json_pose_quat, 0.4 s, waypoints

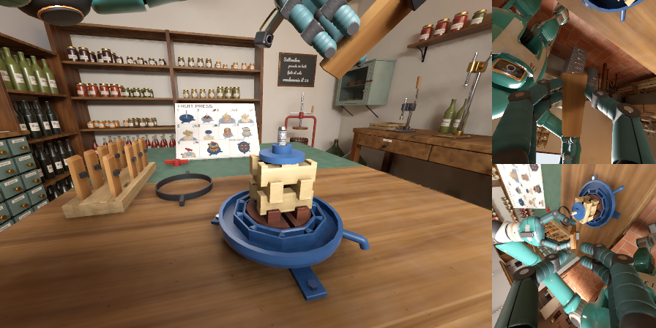R 391 -74 400, 23 70 -68, -42 -55 -72, 18, tips 0 -18 145, 12 17 147, -12 16 147. L 433 32 306, -45 -53 -72, 86 -47 -20, 31, tips 0 24 145, 12 -24 147, -12 -24 147. Base. Head 24 17. Camera 193 38 242, 87 39 -30, 41 -91 0
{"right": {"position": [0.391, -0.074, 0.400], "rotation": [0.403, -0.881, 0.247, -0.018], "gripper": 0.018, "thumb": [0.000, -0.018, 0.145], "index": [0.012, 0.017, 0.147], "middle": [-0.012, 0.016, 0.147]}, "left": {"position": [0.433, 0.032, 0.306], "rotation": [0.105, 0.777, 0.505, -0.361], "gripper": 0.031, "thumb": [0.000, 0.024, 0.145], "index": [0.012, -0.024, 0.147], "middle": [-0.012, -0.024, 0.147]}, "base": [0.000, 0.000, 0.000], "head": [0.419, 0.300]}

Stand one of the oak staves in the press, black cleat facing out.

{"right": {"position": [0.400, -0.048, 0.375], "rotation": [0.404, -0.881, 0.246, -0.021], "middle": [-0.012, 0.016, 0.146]}, "left": {"gripper": 0.016, "thumb": [0.000, 0.009, 0.140], "index": [0.012, -0.012, 0.143], "middle": [-0.012, -0.012, 0.143]}, "head": [0.417, 0.300]}
